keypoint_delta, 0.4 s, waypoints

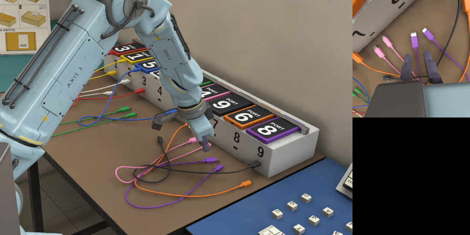R 100 619 1044, 33 94 10, 27 0 -96, 24. Base. Camera 679, 3 47 88, 100 -6 0

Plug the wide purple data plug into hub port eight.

R516541507499501499499501499 B500500500
